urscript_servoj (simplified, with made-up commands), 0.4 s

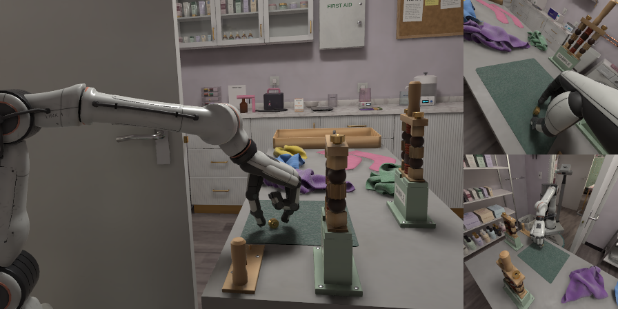R joints 33 5 96 1 49 -25, 610 -274 832, 7 10 -99, 90 -44 2, 23, tips 21 36 177, 22 98 179, 9 61 105, -14 57 94, -31 56 85. Torso joints 191. Base. Camera -71 -904 1187, 65 74 -20, 74 -67 -5
servoj([0.5712, 0.0859, 1.6836, 0.0253, 0.8536, -0.4338])
rq_move(212)
set_thumb([0.021, 0.036, 0.177])
set_index([0.022, 0.098, 0.179])
set_middle([0.009, 0.061, 0.105])
set_ring([-0.014, 0.057, 0.094])
set_little([-0.031, 0.056, 0.085])
set_torso([0.191])
set_base([0.000, 0.000, 0.0000])

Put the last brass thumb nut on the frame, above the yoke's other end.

servoj([0.4107, 0.0763, 1.6825, -0.4600, 0.8501, -0.1131])
rq_move(213)
set_index([0.021, 0.098, 0.178])
set_ring([-0.014, 0.057, 0.093])
set_little([-0.030, 0.056, 0.085])
set_base([0.000, 0.000, 0.0001])
